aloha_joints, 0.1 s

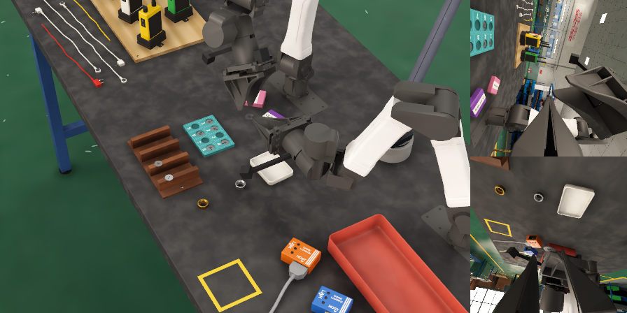R joints 16 -10 101 72 58 -89, 324 -167 1038, 8 58 -81, -93 -25 -28, 34. L joints 47 21 134 -68 41 -87, 318 -129 1013, -12 -99 3, 2 3 100, 0. Camera 1095 893 2207, -40 -57 -71, -82 57 1
[0.827, 0.364, 2.339, -1.178, 0.712, -1.522, 0.00, 0.283, -0.170, 1.763, 1.255, 1.004, -1.548, 0.45]

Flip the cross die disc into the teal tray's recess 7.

[0.818, 0.313, 2.296, -1.112, 0.707, -1.153, 0.00, 0.254, -0.252, 1.854, 1.167, 0.998, -1.424, 0.45]
